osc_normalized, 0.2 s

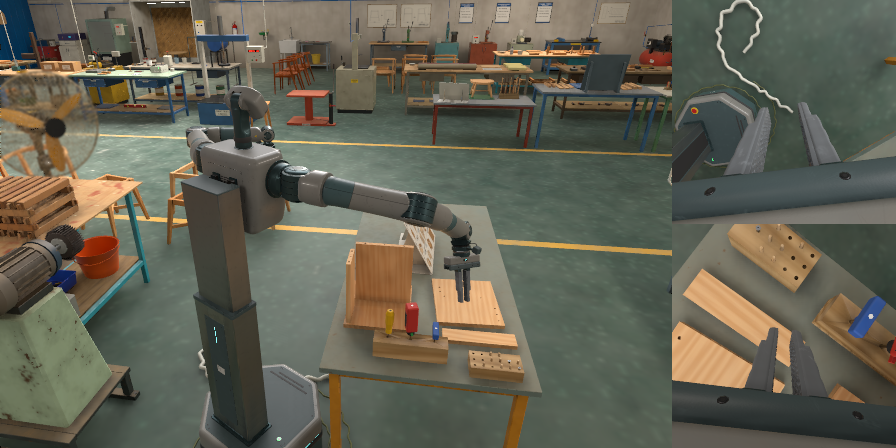R 415 -750 194, -24 -27 -93, -83 55 6, 16. L 562 416 355, 0 0 -100, 100 -1 0, 36. Base. Camera -1016 -1285 1220, 70 56 -44, 62 -78 -1

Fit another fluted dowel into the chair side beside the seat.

[-0.098, -0.222, -0.161, 0.002, -0.019, 0.208, 0.75, 0.000, 0.000, 0.000, 0.000, 0.000, 0.000, 0.44, 0.000, 0.000, 0.000]
